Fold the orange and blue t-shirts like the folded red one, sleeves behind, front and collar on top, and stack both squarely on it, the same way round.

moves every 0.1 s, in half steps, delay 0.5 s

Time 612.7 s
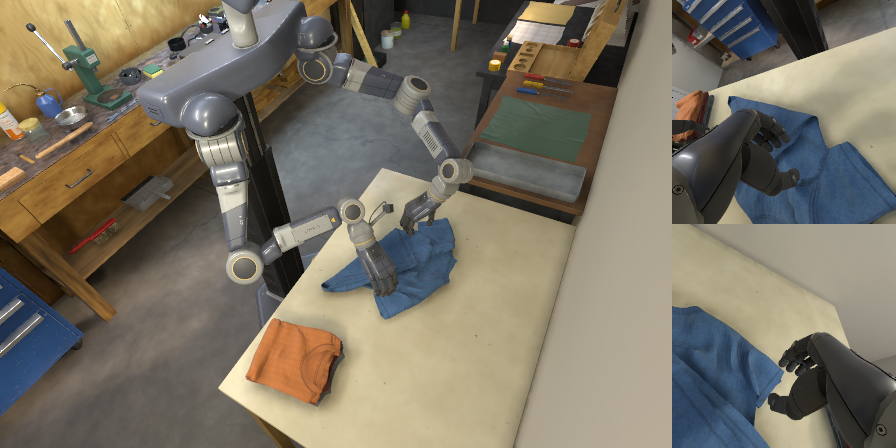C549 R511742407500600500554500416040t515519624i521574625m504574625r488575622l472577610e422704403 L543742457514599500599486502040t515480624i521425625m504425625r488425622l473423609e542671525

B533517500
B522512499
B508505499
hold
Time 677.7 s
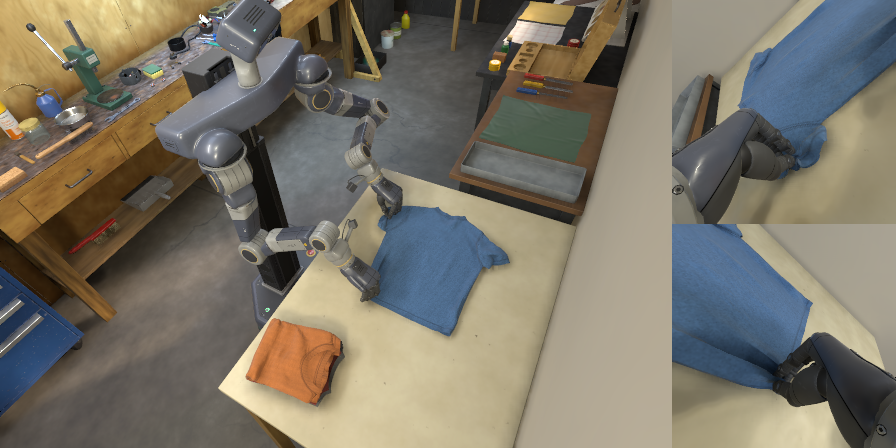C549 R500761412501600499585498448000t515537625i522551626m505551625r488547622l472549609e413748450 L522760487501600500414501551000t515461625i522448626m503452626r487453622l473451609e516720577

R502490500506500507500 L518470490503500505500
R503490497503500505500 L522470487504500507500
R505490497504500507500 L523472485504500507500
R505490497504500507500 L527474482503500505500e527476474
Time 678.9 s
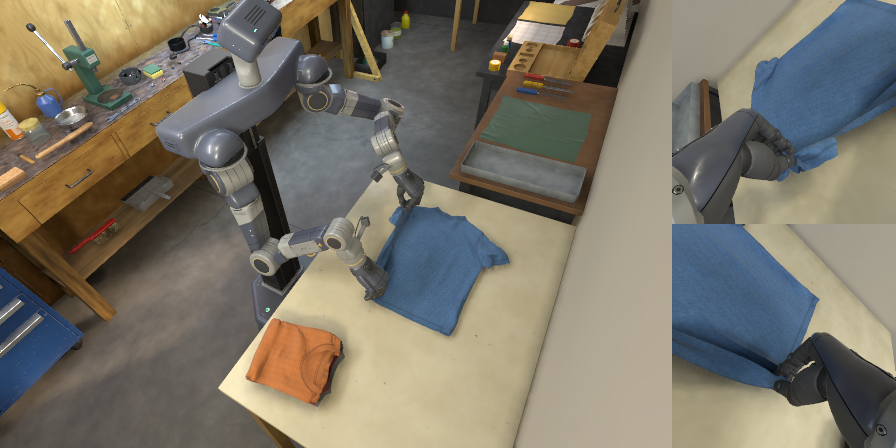C549 R503756411486599508584516449000t514539624i522551626m505552626r488547622l472549609e425745437 L536743478487599509416484551000t515461625i522448626m503452626r487453622l473451609e528712563

R505498497506500507500 L536508478505500505500
R503498497506500507500 L533510481506500507500
R505500495504500507500 L531512481504500507500
R505502497504500507500 L529518483503500505500
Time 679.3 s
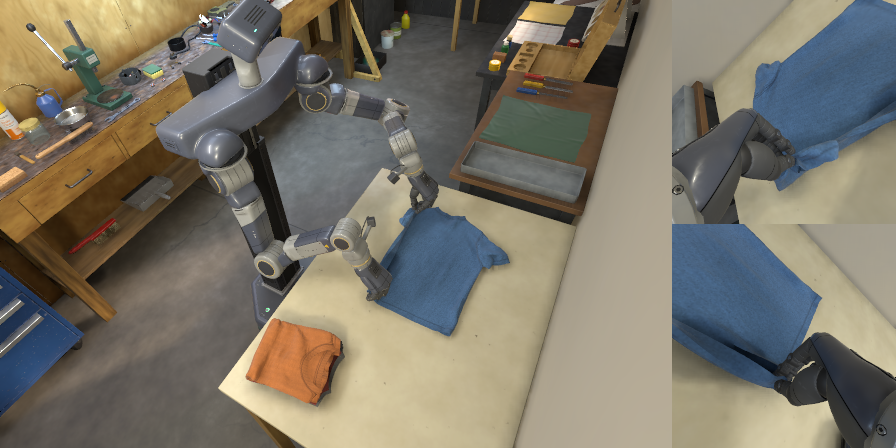C549 R504755410480597512583523449000t514539624i522551626m505552626r488547622l472549609e429742433 L545742473480597512417477551000t515461625i522448626m503452625r487453622l473451609e532708557

R503502497504500507500 L526522486503500505500
R503504497504500507500 L522524487503498505500
R502504498503500505500 L518524488503498505500
R502504500505500505500 L514524491503500505500
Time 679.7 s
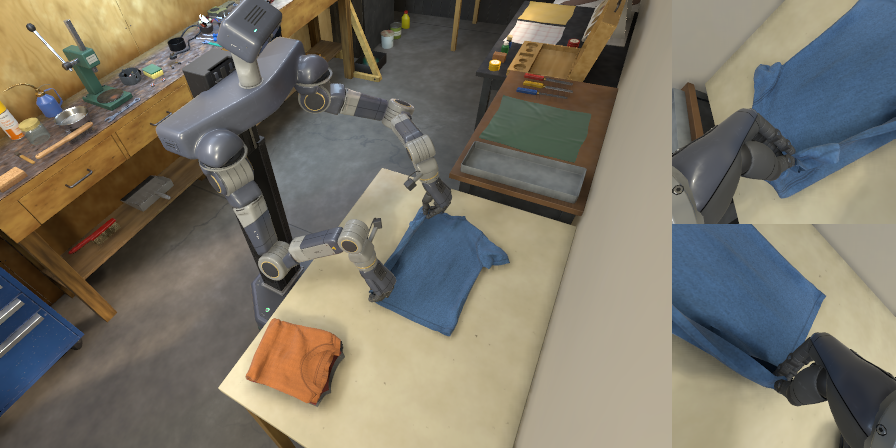C549 R506755409475595516582530450000t513539624i522551626m505552626r488547622l472549609e433740430 L553744468475595516419470550000t515461625i522448626m503452625r487453622l473451609e535705551

R502504500503500505500 L511522494503500505500
R500504500503500505500 L509522496503500505500
R500504500503500503500 L507522496503500503500
R500504498503500503500 L505522497503500503500
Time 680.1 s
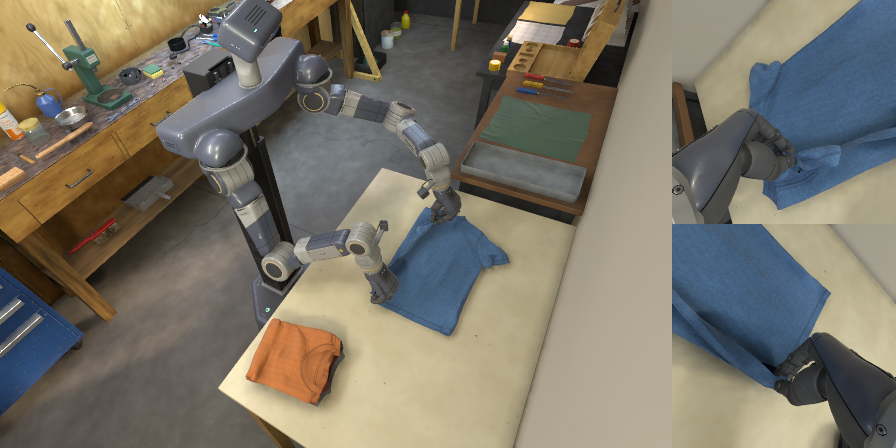C549 R507756408469593518580536451000t513539624i522551626m505552626r488547622l472549609e437738427 L558749465470594518420465548000t515461625i522448626m503452625r487453622l473451609e535704545

R500504498 L503518497
R500502500500500502500 L502510500
L498502500500500500500
hold
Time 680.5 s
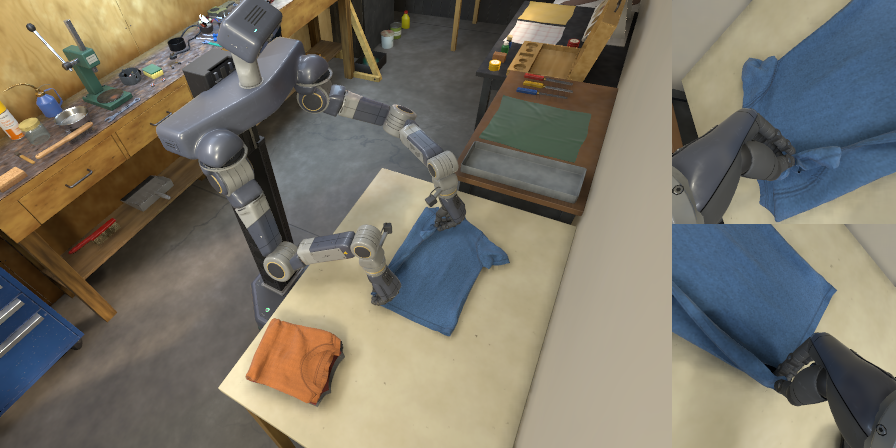C549 R507757408465591521578541453000t513539624i522551626m505552626r488547622l472549609e439737426 L561754463466592521422460547000t515461625i522448626m503452625r487453622l473451609e535704541

hold
hold
hold
R502498498
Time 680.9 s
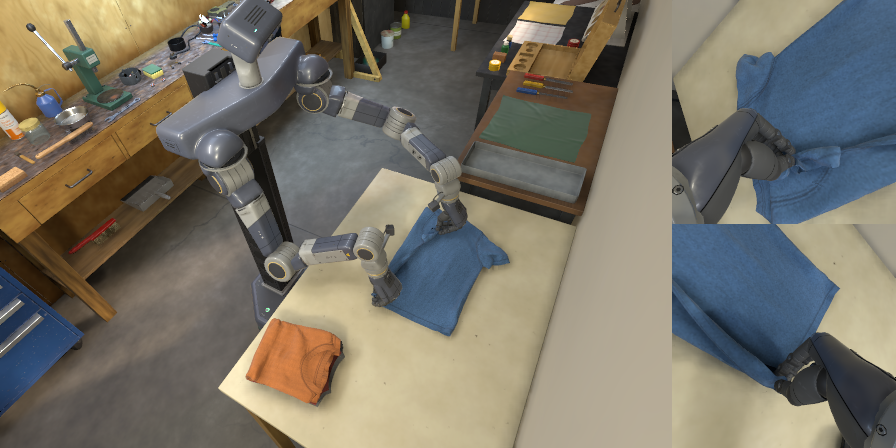C549 R507758408463590522577543453000t513539624i522551626m505552626r488547622l472549609e439736426 L562757463464591522422458547000t515461625i522448626m503452625r487453622l473451609e535705539

R505498497
R507498496
R507498494
R503498497500498498500
L498498502
R498500500500500500500
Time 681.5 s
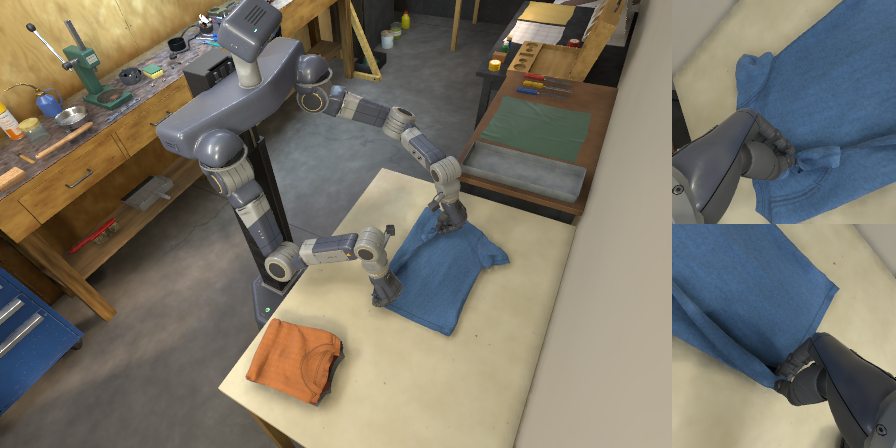C549 R508758407463590522577543453000t513539624i522551626m505552626r488547622l472549609e440736425 L562757463464591522422458547000t515461625i522448626m503452625r487453622l473451609e535705539

hold
R498498500
Rt507538478r500501500l500501500 Lt505459477i496525487
R498498500497500497500t505526488i498487494m499496497r499507501l498507501 L500498500497500497500t503472486i498514493m502503497r499493501l498494501
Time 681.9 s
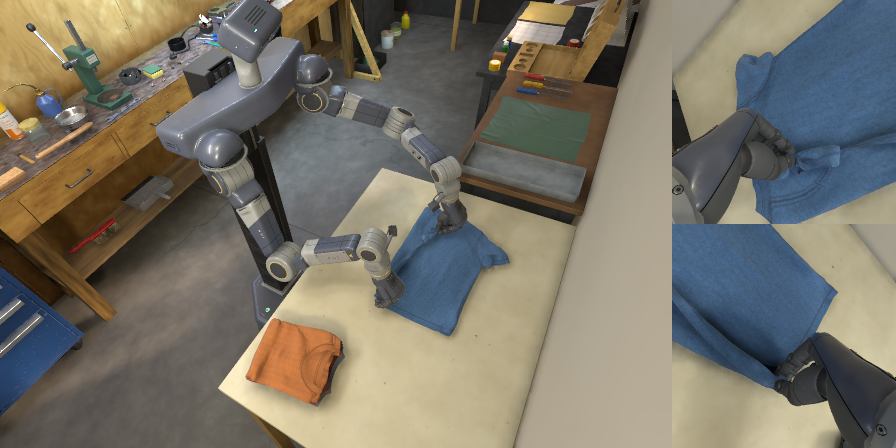C549 R509758406464591522578542454000t513539624i522551626m505552626r488547622l472549609e441735425 L562757463464591522422458547000t515461625i522448626m503452625r487453622l473451609e535705539

R500498500496500493500t502500498i499509500m499511499r499520502l498517502 L502498498496500493500t501500497i499493499m500485501r499481501l498486501e503496505
R502498500494500489500t501480501i499521500m499518500r499528501l500523501 L502498498494500491500t500520500i499481500m501477500r499471501l500474500
R502496498493500487500t502475501i499521500m500516500r500521500l502522499 L502496500494500489500t499525501i497478500m501480500r500481499
R502496498493500487500i499518499m500515500r501510498 L502498500493500487500t499522501i498481499m501485499r501491499
R503498497491500488500t500492500i500508499m500508500r501503498 L503498497491500488500t500509500i499492499r501496499l501494499
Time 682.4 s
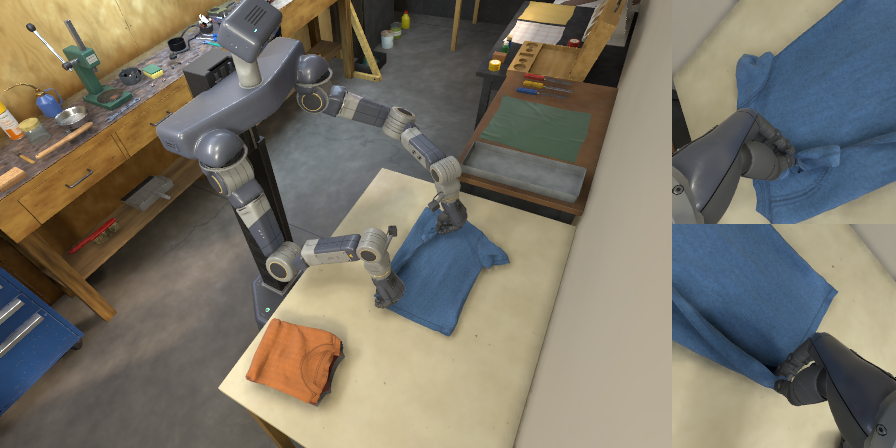C549 R509758406464591522578543453000t513539624i522551626m505552626r488547622l472549609e441735425 L562757463464591522422458547000t515461625i522448626m503452626r487453622l473451609e535705539

R503498497491500486500i500502499m500504500 L503498497491500486500t500501500
R503498497491500486500 L503498497491500486500
R503498497491500486500t500501500r500501500 L503498497491500486500
R504498499491502486500 L503498497491500486500
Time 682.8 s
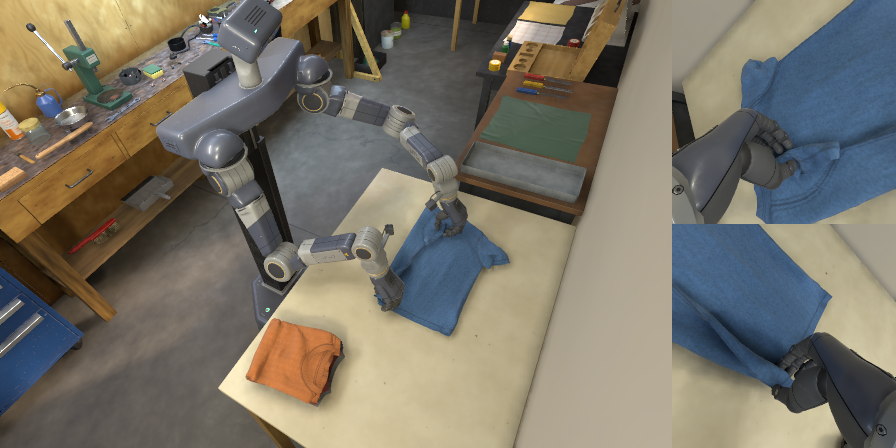C549 R510757406470594518581535452027t515526625i521568626m504568625r487572623l471571611e438737426 L563757462470594518420465549027t515474624i522432626m504432626r486428623l472428610e535706542

R503498497491502486500 L504498499491500486500
R503498497493500485500 L504498499493500485500
R502496498493500485500 L502498498493500487500
R502498500493500487500 L502498498494500489500
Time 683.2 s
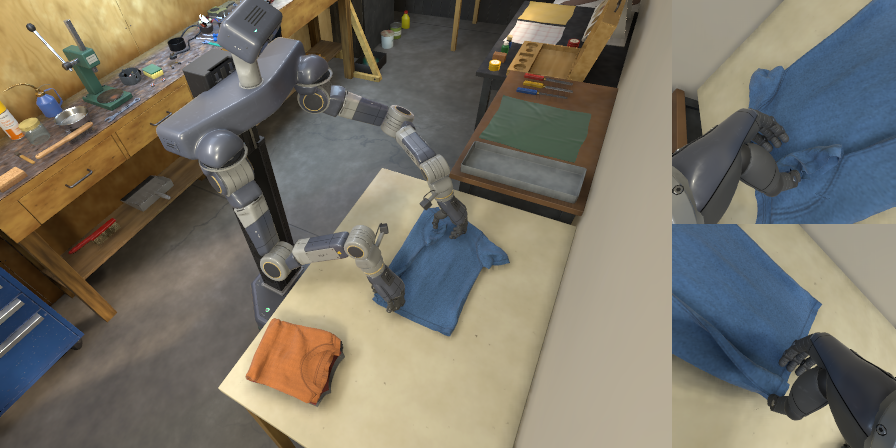C549 R512757405480597512583523450043t515518625i521575625m504576625r488575621l472578609e435740429 L565757461480597512417477550043t515482624i521424625m504425625r487424622l473422609e534708545

R502498500494500491500 L502498498494500489500e498502509
R502498500494500493500 L502498498494500491500
R500498500497500495500
hold
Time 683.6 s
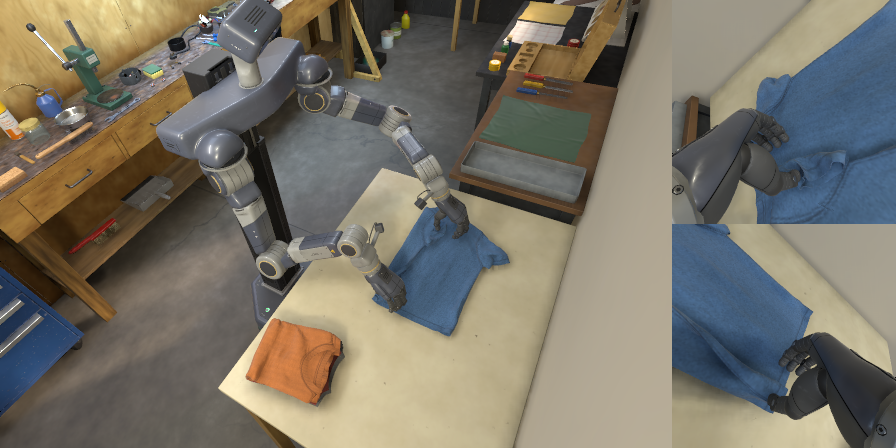C549 R513757404492600505585510448042t515518625i521575625m504576625r487576621l472578609e430742432 L566757460491599505415490552042t515482625i521424625m504425625r487424622l473422609e532711549

hold
hold
hold
hold
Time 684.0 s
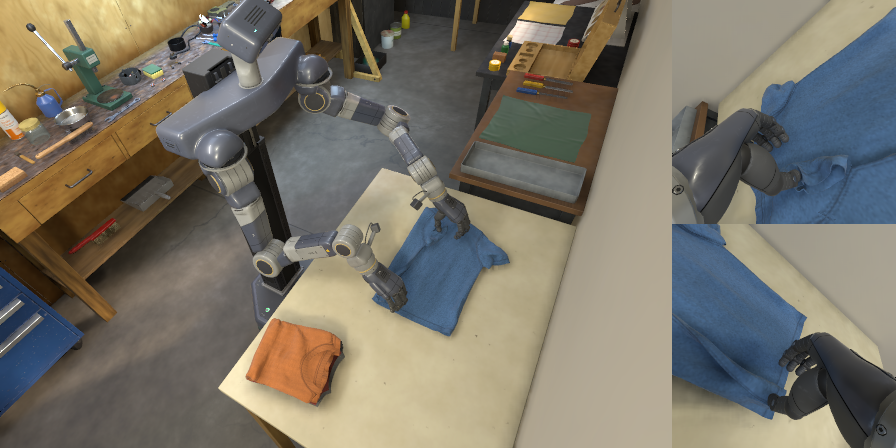C549 R514757403499600500585501448042t515518625i521575625m504576625r487576621l472578609e427744435 L567757459499600500415499552042t515482625i521424625m504425625r487424622l473422609e531712551

L498500502
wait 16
R503500497 L502498498
R509500494 L509498494
R513500493 L514500491
R514502491 L516500490
R516500490 L518498490500500498500
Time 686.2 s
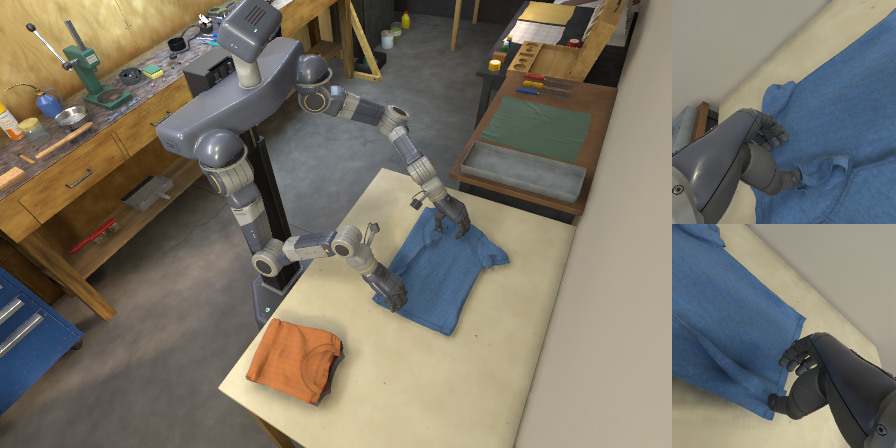C549 R515757403500600500585500448042t515518625i521575625m504576625r487576621l472578609e427744436 L567757460499600500414499552042t515482625i521424625m504425625r487424622l473422609e531712551

R516500490 L518498488
R516500488 L518498488
R518500488 L520498488
R516500490 L520498488
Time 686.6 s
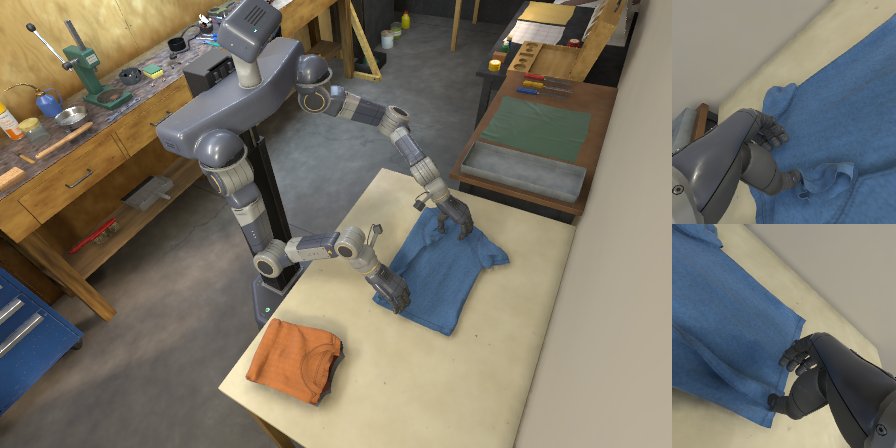C549 R517757402500600500585500448042t515518625i521575625m504576625r487576621l472578609e428743434 L570757458499600500414499552042t515482625i521424625m504425625r487424622l473422609e532711550

R514500491 L516500490
R512500491 L513498493
R509500494 L511498494
R505498497 L505498495
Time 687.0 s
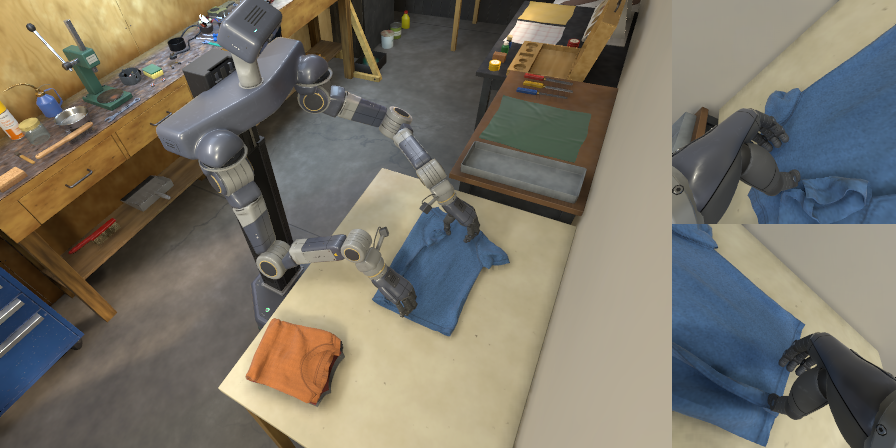C549 R521757399500600500585500448042t515518625i521575625m504576625r487576621l472578609e431742432 L574757455500600500415500552042t515482625i521424625m504425625r487424622l473422609e532710546

hold
L498498502
hold
hold
